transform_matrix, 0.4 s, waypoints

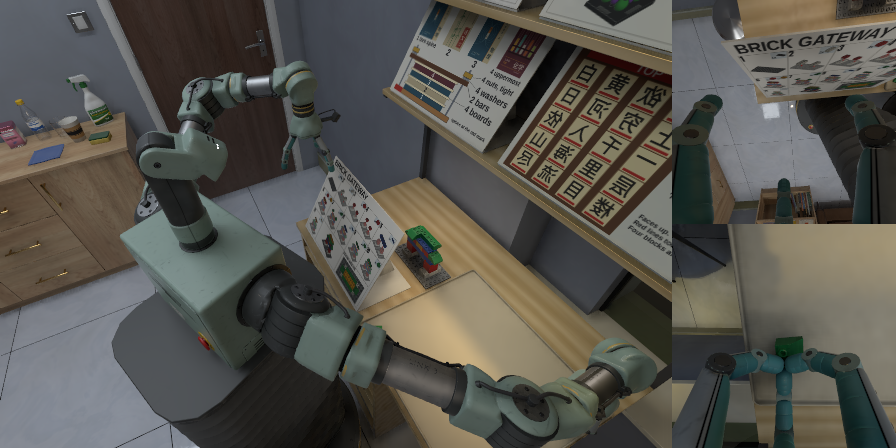R 400 -678 24, 0 0 -100, 80 60 0, 4, tips 0 -9 133, 9 5 133, -9 5 133. L 483 181 336, 0 0 -100, 0 -100 0, 142, tips 0 82 147, 71 -41 147, -71 -41 147. Base. Camera -127 -508 944, 51 51 -70, 65 -76 -8
right matrix: -0.595 0.803 -0.001 0.400 0.803 0.595 0.000 -0.678 0.001 -0.001 -1.000 0.024; gripper: 0.004; thumb: 0.000 -0.009 0.133; index: 0.009 0.005 0.133; middle: -0.009 0.005 0.133
left matrix: 1.000 0.000 -0.002 0.483 0.000 -1.000 0.001 0.181 -0.002 -0.001 -1.000 0.336; gripper: 0.142; thumb: 0.000 0.082 0.147; index: 0.071 -0.041 0.147; middle: -0.071 -0.041 0.147
base: 0.000 0.000 0.000

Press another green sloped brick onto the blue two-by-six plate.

right matrix: -0.603 0.798 -0.002 0.404 0.798 0.603 0.001 -0.668 0.002 -0.001 -1.000 0.055; gripper: 0.000; thumb: 0.000 -0.006 0.130; index: 0.003 0.001 0.129; middle: -0.004 0.003 0.129
left matrix: 1.000 0.000 -0.003 0.483 0.000 -1.000 0.000 0.180 -0.003 0.000 -1.000 0.336
